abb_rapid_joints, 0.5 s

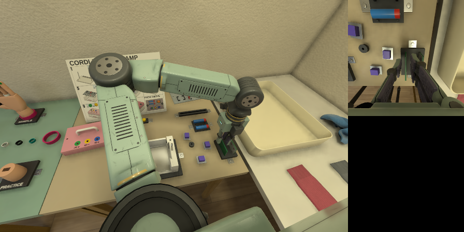R joints -10 108 87 126 74 82 -107, 451 -313 61, 1 0 -100, -14 -99 0, 21. Torso joints 619. Base. Camera 230 -25 546, 63 -21 -75, -31 -95 0
MoveAbsJ [-10.2,107.9,87.5,125.7,74.2,81.9,-106.8], vmax, fine, tool0;
g_MoveTo 21.1;
Set_torso [619.2];
Set_base [0.0,0.0,0.0];

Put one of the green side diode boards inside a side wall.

g_MoveTo 0.1;
Set_base [-0.2,0.2,0.0];
